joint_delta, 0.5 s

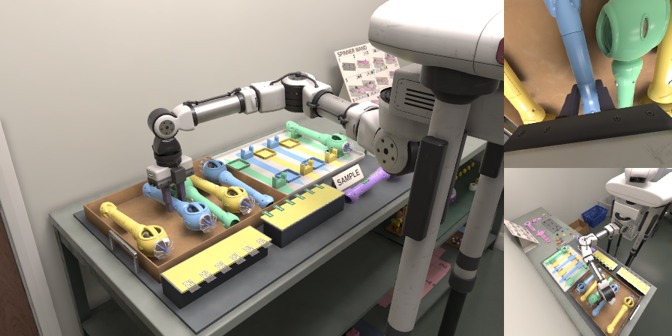R joints 17 93 -96 90 97 -85 -109, 718 259 51, -8 -1 -100, 2 -100 1, 29. Torso joints 666. Base. Camera -133 776 663, 65 -61 -46, -68 -73 0

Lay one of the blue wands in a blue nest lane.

R588560564547550446466489 B500500500
